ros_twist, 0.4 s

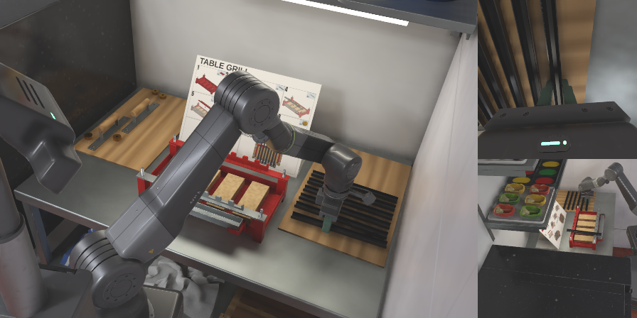R 451 -470 22, 0 0 -100, -97 24 0, 19. Base. Camera -506 -308 982, 78 8 -62, 15 -99 6

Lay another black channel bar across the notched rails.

twist: {linear: {x: 0.001, y: 0.001, z: 0.056}, angular: {x: 0.01, y: 0.01, z: 0.04}}
gripper: {position: 0.000}
cmd_vel: {linear: {x: 0.000, y: 0.000}, angular: {z: 0.000}}
